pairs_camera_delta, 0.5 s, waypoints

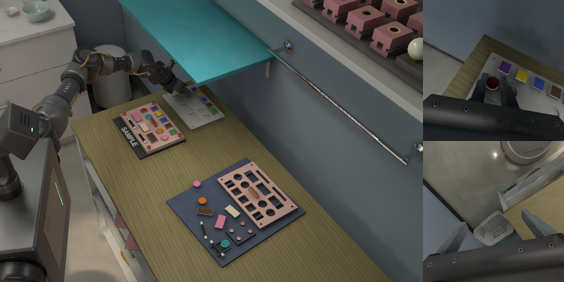R -57 502 967, 0 72 69, -14 -69 71, 110. L -116 -220 2041, 45 21 87, 72 48 -49, 25. Base. Camera 1289, 0 -72 -69

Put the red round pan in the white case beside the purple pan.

R: position x=+1 y=+0 z=+0 | L: position x=+0 y=+0 z=+1 rotation rx=-0.5 ry=+0.0 rz=+0.0 grip=+15 | base forward=+0 left=+0 turn_left=+0.0
